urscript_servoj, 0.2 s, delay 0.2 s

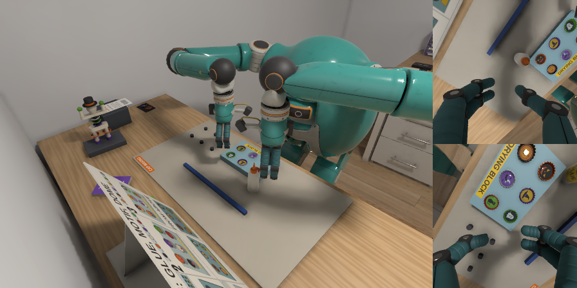R joints 113 52 -64 113 99 -98 46, 432 -63 75, -1 0 -100, 76 65 -1, 47, tips 0 -33 129, 12 32 130, -12 32 130. L joints 129 68 -81 104 -70 93 -81, 488 161 138, -1 1 -100, -82 -57 0, 34, tips 0 26 145, 12 -25 146, -12 -25 146. Torso joints 382. Base. Camera 880 442 557, -51 -63 -59, -75 66 -5
servoj([1.9649, 0.9113, -1.1182, 1.9656, 1.7259, -1.7093, 0.8020]) # right
rq_move(159) # right
set_thumb([0.000, -0.033, 0.129]) # right
set_index([0.012, 0.032, 0.130]) # right
set_middle([-0.012, 0.032, 0.130]) # right
servoj([2.2478, 1.1942, -1.4101, 1.8092, -1.2144, 1.6306, -1.4158]) # left
rq_move(187) # left
set_thumb([0.000, 0.026, 0.145]) # left
set_index([0.012, -0.025, 0.146]) # left
set_middle([-0.012, -0.025, 0.146]) # left
set_torso([0.382])
set_base([0.000, 0.000, 0.0000])

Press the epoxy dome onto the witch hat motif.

servoj([1.9342, 1.2299, -1.0118, 2.0610, 1.8525, -1.7708, 0.6153]) # right
servoj([2.3006, 0.9603, -1.4247, 1.8223, -1.2049, 1.5576, -1.1739]) # left
rq_move(186) # left
set_base([0.000, 0.000, -0.0001])
